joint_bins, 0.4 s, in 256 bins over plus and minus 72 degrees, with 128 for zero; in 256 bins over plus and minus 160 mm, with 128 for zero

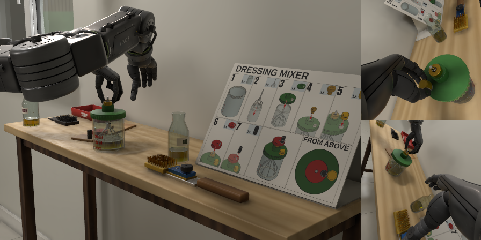R joints 131 87 -116 115 111 -62 -19, 446 -318 209, 7 7 -100, 70 71 10, 81, tips 13 -25 94, 17 104 95, 3 104 96, -11 105 93, -24 99 76. L joints 85 24 -78 92 74 -65 18, 556 -26 142, 0 1 -100, -64 77 1, 15, tips 13 -25 104, 20 -53 105, 5 -54 105, -9 -36 47, -18 -35 43. Torso joints 684. Base. Camera -256 -1255 394, 65 73 -21, 74 -67 1

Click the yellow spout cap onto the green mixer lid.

128 128 128 128 128 128 128 255 128 128 128 128 128 128 128 128 128 128 128 128 128 128 128 127 128 128 129 127 129 128 1 128 128 128 128 128 128 128 128 128 128 128 128 128 128 128 128 128 128 128
